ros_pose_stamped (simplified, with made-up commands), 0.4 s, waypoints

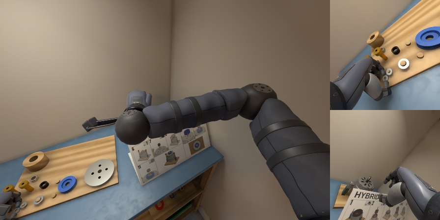R 540 52 322, 58 0 -82, 82 0 58, 20, tips 15 22 124, 15 71 125, 6 43 74, -10 41 66, -22 39 59. L 362 536 8, 1 0 -100, -95 -31 -1, 8, tips 17 -28 106, 19 -58 108, 6 -44 68, -10 -40 61, -21 -40 55. Base. Camera 136 -10 617, 79 -8 -60, -10 -99 0
right_pose: {position: {x: 0.5396, y: 0.0524, z: 0.3219}, orientation: {x: 0.674, y: 0.674, z: 0.215, w: 0.214}}
right_gripper: {position: 0.0200}
right_thumb: {thumb_x: 0.0151, thumb_y: 0.0223, thumb_z: 0.1239}
right_index: {index_x: 0.0147, index_y: 0.0713, index_z: 0.1252}
right_middle: {middle_x: 0.0062, middle_y: 0.0432, middle_z: 0.0742}
right_ring: {ring_x: -0.0099, ring_y: 0.0405, ring_z: 0.0661}
right_little: {little_x: -0.0217, little_y: 0.0391, little_z: 0.0594}
left_pose: {position: {x: 0.3619, y: 0.5356, z: 0.0076}, orientation: {x: -0.810, y: 0.586, z: -0.006, w: 0.002}}
left_gripper: {position: 0.0084}
left_thumb: {thumb_x: 0.0171, thumb_y: -0.0275, thumb_z: 0.1064}
left_index: {index_x: 0.0188, index_y: -0.0583, index_z: 0.1077}
left_middle: {middle_x: 0.0062, middle_y: -0.0436, middle_z: 0.0684}
left_ring: {ring_x: -0.0097, ring_y: -0.0399, ring_z: 0.0612}
left_little: {little_x: -0.0213, little_y: -0.0397, little_z: 0.0554}
base: {forward: 0.0000, left: 0.0000, turn_left: 0.000}

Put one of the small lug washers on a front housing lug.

right_pose: {position: {x: 0.5403, y: 0.0530, z: 0.3216}, orientation: {x: 0.674, y: 0.674, z: 0.214, w: 0.214}}
right_gripper: {position: 0.0202}
right_thumb: {thumb_x: 0.0149, thumb_y: 0.0219, thumb_z: 0.1239}
right_index: {index_x: 0.0145, index_y: 0.0708, index_z: 0.1252}
right_middle: {middle_x: 0.0061, middle_y: 0.0434, middle_z: 0.0745}
right_ring: {ring_x: -0.0099, ring_y: 0.0406, ring_z: 0.0663}
right_little: {little_x: -0.0214, little_y: 0.0391, little_z: 0.0595}
left_pose: {position: {x: 0.3606, y: 0.5376, z: 0.0116}, orientation: {x: -0.810, y: 0.586, z: -0.004, w: 0.000}}
left_gripper: {position: 0.0050}
left_thumb: {thumb_x: 0.0171, thumb_y: -0.0288, thumb_z: 0.1054}
left_index: {index_x: 0.0187, index_y: -0.0538, index_z: 0.1059}
left_middle: {middle_x: 0.0062, middle_y: -0.0447, middle_z: 0.0650}
left_ring: {ring_x: -0.0097, ring_y: -0.0409, ring_z: 0.0579}
left_little: {little_x: -0.0213, little_y: -0.0408, little_z: 0.0531}
base: {forward: 0.0001, left: 0.0000, turn_left: -0.001}
